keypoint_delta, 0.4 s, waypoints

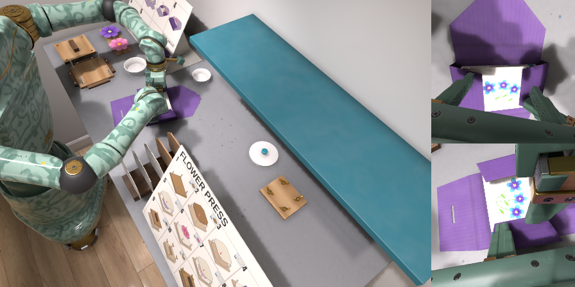R -199 835 681, -16 86 49, 95 -1 33, 0. L -165 820 758, 5 99 -17, 11 -17 -98, 100. Base. Camera 870, 4 83 55, 100 -5 0

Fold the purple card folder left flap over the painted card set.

R500505501500501499500501499 L519511485514521538463487530
